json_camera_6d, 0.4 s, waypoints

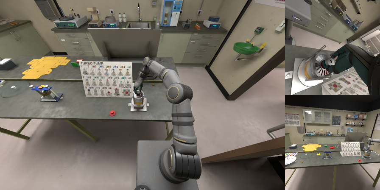R -32 -22 700, -4 67 74, -70 51 -50, 12, tips 12 22 104, 13 56 105, 6 37 61. Base. Head 0 50. Camera 688, 0 -64 -77
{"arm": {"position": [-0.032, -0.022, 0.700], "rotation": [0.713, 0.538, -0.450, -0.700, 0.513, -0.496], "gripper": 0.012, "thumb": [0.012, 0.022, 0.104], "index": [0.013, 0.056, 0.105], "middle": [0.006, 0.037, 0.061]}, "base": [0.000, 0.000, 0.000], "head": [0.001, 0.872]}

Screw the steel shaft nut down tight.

{"arm": {"position": [-0.032, -0.023, 0.699], "rotation": [-0.103, 0.764, -0.637, -0.993, -0.114, 0.024], "gripper": 0.000, "thumb": [0.014, 0.036, 0.101], "index": [0.015, 0.045, 0.102], "middle": [0.006, 0.037, 0.057]}, "base": [0.000, 0.000, 0.000], "head": [0.002, 0.872]}
